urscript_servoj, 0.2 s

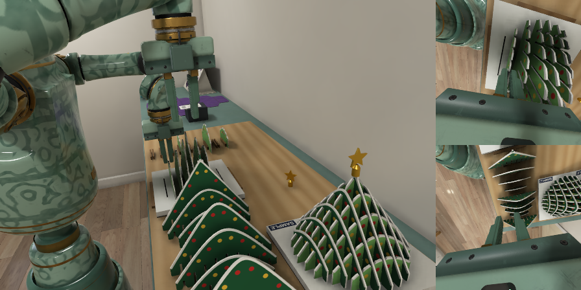R joints 140 67 -112 107 -115 130 -99, 404 -360 338, -1 1 -100, 100 3 -1, 24. L joints 97 5 -98 101 118 -98 36, 374 -49 122, 1 0 -100, 100 0 1, 6. Torso joints 346. Base. Camera 347 -852 472, 20 90 -38, 97 -25 -8
servoj([2.4490, 1.1703, -1.9491, 1.8756, -2.0054, 2.2655, -1.7267]) # right
rq_move(200) # right
servoj([1.6857, 0.0824, -1.7171, 1.7612, 2.0582, -1.7092, 0.6369]) # left
rq_move(240) # left
set_torso([0.346])
set_base([0.000, 0.000, 0.0000])

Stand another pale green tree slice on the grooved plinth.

servoj([2.4490, 1.1694, -1.9488, 1.8755, -2.0051, 2.2655, -1.7261]) # right
servoj([1.7481, 0.1080, -1.6710, 1.7764, 2.1517, -1.7622, 0.6419]) # left
rq_move(236) # left
set_base([0.000, 0.000, 0.0001])
